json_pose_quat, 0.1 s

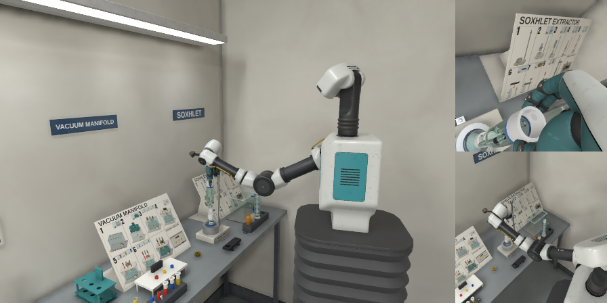R 617 -378 310, 0 3 -100, 36 -93 -3, 32, tips 15 22 124, 24 69 125, 6 68 125, -10 43 56, -22 42 51. Base. Camera 90 1046 766, 28 -94 -19, -96 -29 -1
{"arm": {"position": [0.617, -0.378, 0.310], "rotation": [0.015, -0.983, -0.184, -0.002], "gripper": 0.032, "thumb": [0.015, 0.022, 0.124], "index": [0.024, 0.069, 0.125], "middle": [0.006, 0.068, 0.125], "ring": [-0.010, 0.043, 0.056], "little": [-0.022, 0.042, 0.051]}, "base": [0.000, 0.000, 0.000]}

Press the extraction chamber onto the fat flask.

{"arm": {"position": [0.617, -0.378, 0.309], "gripper": 0.017, "thumb": [0.018, 0.052, 0.114], "index": [0.022, 0.054, 0.121], "middle": [0.006, 0.054, 0.119], "ring": [-0.010, 0.043, 0.055], "little": [-0.021, 0.041, 0.051]}}
